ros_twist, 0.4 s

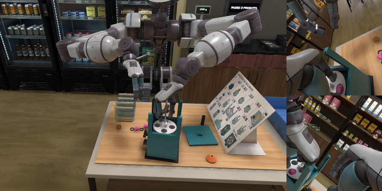R 761 -131 275, 30 5 -95, 94 16 31, 20, tips 22 38 153, 34 78 154, 9 79 154. L 800 4 185, 20 11 -97, -47 89 0, 16, tips 21 -32 153, 23 -84 155, 9 -54 91. Base. Camera 1608 -92 764, -87 -1 -50, -2 100 1

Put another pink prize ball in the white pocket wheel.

right_twist: {linear: {x: 0.000, y: 0.000, z: 0.000}, angular: {x: 0.00, y: 0.00, z: 0.00}}
right_gripper: {position: 0.020}
right_thumb: {thumb_x: 0.000, thumb_y: 0.000, thumb_z: 0.000}
right_index: {index_x: 0.000, index_y: 0.000, index_z: 0.000}
right_middle: {middle_x: 0.000, middle_y: 0.000, middle_z: 0.000}
left_twist: {linear: {x: 0.000, y: -0.001, z: 0.047}, angular: {x: 0.00, y: 0.00, z: 0.00}}
left_gripper: {position: 0.017}
left_thumb: {thumb_x: 0.000, thumb_y: 0.000, thumb_z: 0.000}
left_index: {index_x: 0.000, index_y: 0.000, index_z: 0.000}
left_middle: {middle_x: 0.002, middle_y: 0.001, middle_z: 0.002}
cmd_vel: {linear: {x: 0.000, y: 0.000}, angular: {z: 0.000}}
